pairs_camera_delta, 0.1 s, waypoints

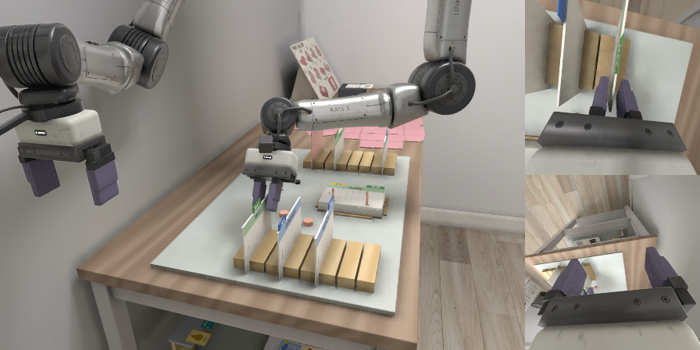R -256 17 544, 6 91 40, -94 -9 34, 94. L 5 56 774, -15 97 -16, -94 -9 34, 17. Base. Camera 1224, -6 -91 -40

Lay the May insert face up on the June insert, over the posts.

L: position x=+0 y=+0 z=+0 rotation rx=-0.3 ry=+0.4 rz=+0.0 grip=-15 | base forward=+1 left=+0 turn_left=+0.0
